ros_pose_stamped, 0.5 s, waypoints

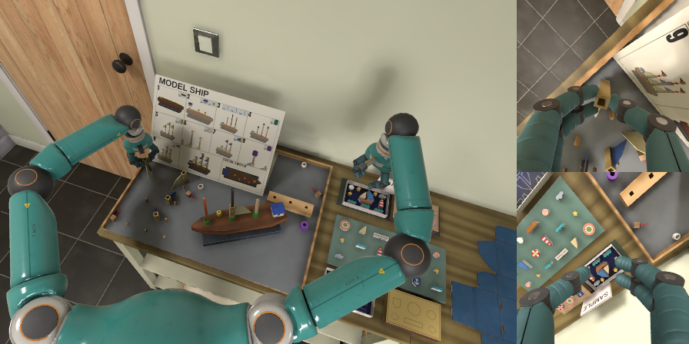R 486 -544 1046, 1 0 -100, 83 55 1, 29, tips 0 -24 145, 12 23 147, -12 23 147. L 645 167 885, 6 1 -100, 44 -90 2, 8, tips 0 13 145, 12 -12 147, -12 -11 146. Base. Camera -24 -144 1839, 55 -8 -83, -2 -100 8
right_pose: {position: {x: 0.4864, y: -0.5436, z: 1.0459}, orientation: {x: 0.474, y: 0.880, z: 0.004, w: 0.005}}
right_gripper: {position: 0.0292}
right_thumb: {thumb_x: 0.0000, thumb_y: -0.0236, thumb_z: 0.1455}
right_index: {index_x: 0.0115, index_y: 0.0226, index_z: 0.1470}
right_middle: {middle_x: -0.0115, middle_y: 0.0227, middle_z: 0.1466}
left_pose: {position: {x: 0.6452, y: 0.1674, z: 0.8846}, orientation: {x: 0.974, y: 0.224, z: 0.029, w: 0.002}}
left_gripper: {position: 0.0080}
left_thumb: {thumb_x: 0.0000, thumb_y: 0.0132, thumb_z: 0.1448}
left_index: {index_x: 0.0115, index_y: -0.0124, index_z: 0.1470}
left_middle: {middle_x: -0.0115, middle_y: -0.0114, middle_z: 0.1458}
base: {forward: 0.0000, left: 0.0000, turn_left: 0.000}

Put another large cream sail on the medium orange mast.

right_pose: {position: {x: 0.4864, y: -0.5436, z: 1.0460}, orientation: {x: 0.474, y: 0.880, z: 0.004, w: 0.005}}
right_gripper: {position: 0.0294}
right_thumb: {thumb_x: 0.0000, thumb_y: -0.0237, thumb_z: 0.1455}
right_index: {index_x: 0.0115, index_y: 0.0235, index_z: 0.1469}
right_middle: {middle_x: -0.0115, middle_y: 0.0224, middle_z: 0.1465}
left_pose: {position: {x: 0.5654, y: 0.0779, z: 0.9915}, orientation: {x: 0.867, y: 0.498, z: 0.007, w: 0.001}}
left_gripper: {position: 0.0000}
left_thumb: {thumb_x: 0.0000, thumb_y: 0.0026, thumb_z: 0.1400}
left_index: {index_x: 0.0115, index_y: -0.0014, index_z: 0.1430}
left_middle: {middle_x: -0.0115, middle_y: -0.0066, middle_z: 0.1439}
base: {forward: 0.0000, left: -0.0001, turn_left: 0.000}
